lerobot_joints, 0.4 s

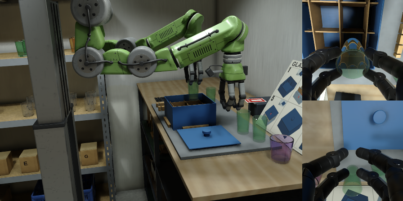R joints 8 -8 83 38 120 147 21, 524 -262 153, 0 0 -100, -3 100 0, 10, tips 18 -13 146, 18 13 146, -18 13 146, -18 -14 147. L joints -22 -13 91 39 110 159 43, 474 39 186, 0 0 -100, 0 100 0, 33, tips 19 25 146, 18 -24 146, -18 -24 146, -18 25 146. Torso joints 812. Base. Camera 134 -1187 452, 12 96 -26, 99 -14 -5
{"right_j1.pos": 8.2, "right_j2.pos": -7.7, "right_j3.pos": 82.5, "right_j4.pos": 37.8, "right_j5.pos": 120.5, "right_j6.pos": 147.1, "right_j7.pos": 20.8, "right_grip.pos": 8, "right_thumb_x.pos": 18.5, "right_thumb_y.pos": -13.5, "right_thumb_z.pos": 146.3, "right_index_x.pos": 18.4, "right_index_y.pos": 12.7, "right_index_z.pos": 146.2, "right_middle_x.pos": -18.4, "right_middle_y.pos": 13.2, "right_middle_z.pos": 146.2, "right_ring_x.pos": -18.4, "right_ring_y.pos": -13.6, "right_ring_z.pos": 146.6, "left_j1.pos": -22.0, "left_j2.pos": -13.2, "left_j3.pos": 91.1, "left_j4.pos": 38.7, "left_j5.pos": 110.5, "left_j6.pos": 158.8, "left_j7.pos": 42.8, "left_grip.pos": 26, "left_thumb_x.pos": 18.9, "left_thumb_y.pos": 24.6, "left_thumb_z.pos": 145.8, "left_index_x.pos": 18.4, "left_index_y.pos": -24.5, "left_index_z.pos": 146.1, "left_middle_x.pos": -18.4, "left_middle_y.pos": -24.1, "left_middle_z.pos": 145.9, "left_ring_x.pos": -18.4, "left_ring_y.pos": 24.8, "left_ring_z.pos": 146.3, "t1.pos": 811.6, "forward.pos": 0.0, "left.pos": 0.0, "turn_left.pos": 0.0}

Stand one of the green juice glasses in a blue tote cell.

{"right_j1.pos": 8.2, "right_j2.pos": -7.6, "right_j3.pos": 82.5, "right_j4.pos": 37.7, "right_j5.pos": 120.5, "right_j6.pos": 147.1, "right_j7.pos": 20.8, "right_grip.pos": 8, "right_thumb_x.pos": 18.5, "right_thumb_y.pos": -13.5, "right_thumb_z.pos": 146.3, "right_index_x.pos": 18.4, "right_index_y.pos": 12.4, "right_index_z.pos": 146.0, "right_middle_x.pos": -18.4, "right_middle_y.pos": 13.3, "right_middle_z.pos": 146.1, "right_ring_x.pos": -18.4, "right_ring_y.pos": -13.8, "right_ring_z.pos": 147.0, "left_j1.pos": -22.2, "left_j2.pos": -14.1, "left_j3.pos": 83.6, "left_j4.pos": 46.6, "left_j5.pos": 113.8, "left_j6.pos": 154.6, "left_j7.pos": 46.5, "left_grip.pos": 15, "left_thumb_x.pos": 18.5, "left_thumb_y.pos": 11.0, "left_thumb_z.pos": 141.1, "left_index_x.pos": 18.4, "left_index_y.pos": -1.5, "left_index_z.pos": 138.1, "left_middle_x.pos": -18.4, "left_middle_y.pos": -2.2, "left_middle_z.pos": 138.0, "left_ring_x.pos": -18.4, "left_ring_y.pos": 1.0, "left_ring_z.pos": 137.5, "t1.pos": 811.6, "forward.pos": -0.2, "left.pos": 0.1, "turn_left.pos": 0.0}
